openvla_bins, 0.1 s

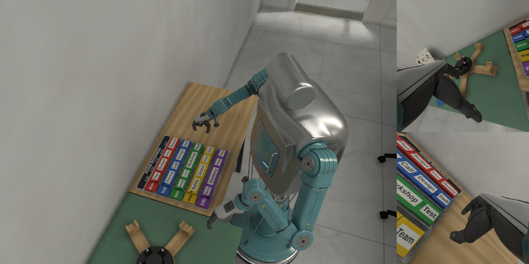R 16 -10 1832, 3 67 74, -95 -22 23, 35, tips 15 12 124, 15 81 125, 6 44 74. L 100 351 1322, 2 66 75, 96 -22 18, 96, tips 15 12 123, 21 -106 124, 4 -106 125. Base. Camera 1450, -2 -66 -75

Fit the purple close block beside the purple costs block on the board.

125 110 138 128 128 128 92 128 128 128 128 128 128 128 128 128 128 128 128 128 128 128 255 128 128 128 128 128 128 128 128 128 128 128 128
